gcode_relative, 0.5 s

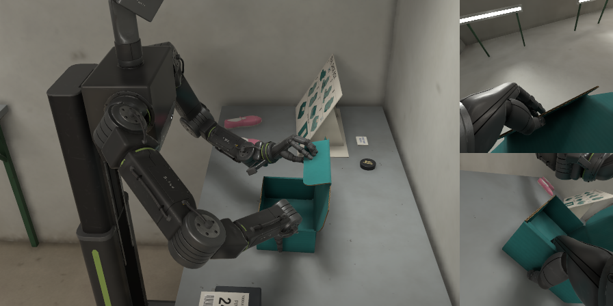R 431 -109 14, 0 -4 -100, 4 100 -4, 5, tips 13 30 103, 17 47 104, 3 48 103, -10 48 101, -23 48 92. L 509 32 221, 86 -45 -22, -24 2 -97, 2, tips 12 -31 104, 20 -44 106, 4 -48 106, -12 -50 105, -23 -47 93. Base. Camera 435 -1171 990, -10 84 -53, 99 9 -5

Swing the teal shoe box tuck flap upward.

T1 G91 G1 X0.4 Y-0.2 Z68.3 A0.0 B0.0 C0.0 S20.1
T1 M100 (thumb) -0.1 -13.3 0.3
T1 M100 (index) 0.1 11.8 1.2
T1 M100 (middle) -0.1 11.1 1.0
T1 M100 (ring) -0.2 12.2 0.7
T1 M100 (little) 0.4 10.5 0.3
T2 G91 G1 X-51.4 Y16.8 Z50.7 A0.2 B2.4 C0.0 S17.7
T2 M100 (thumb) 0.1 12.3 0.4
T2 M100 (index) 1.6 -13.1 0.1
T2 M100 (middle) -0.1 -9.7 -0.1
T2 M100 (ring) 1.1 -11.5 -1.2
T2 M100 (little) 1.6 -10.2 -1.0
